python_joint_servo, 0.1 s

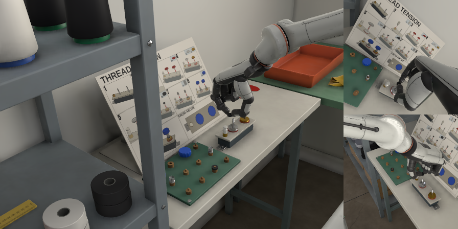R joints 4 -12 127 -4 33 -15, 544 -8 91, 0 0 -100, 100 -1 0, 1, tips 25 49 155, 26 80 157, 9 64 89, -15 61 80, -31 59 73. Torso joints 304. Base. Camera -41 831 656, 62 -62 -48, -72 -69 -5
arm.servo_j([0.076, -0.216, 2.217, -0.074, 0.576, -0.266])
arm.gripper.move(0.001)
arm.move_thumb(0.025, 0.049, 0.155)
arm.move_index(0.026, 0.080, 0.157)
arm.move_middle(0.009, 0.064, 0.089)
arm.move_ring(-0.015, 0.061, 0.080)
arm.move_little(-0.031, 0.059, 0.073)
torso.move(0.304)
base.move(0.000, 0.000, 0.000)

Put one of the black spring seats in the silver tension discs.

arm.servo_j([0.119, -0.213, 2.225, 0.040, 0.575, -0.435])
arm.gripper.move(0.000)
arm.move_thumb(0.026, 0.055, 0.152)
arm.move_index(0.027, 0.074, 0.154)
arm.move_ring(-0.015, 0.061, 0.079)
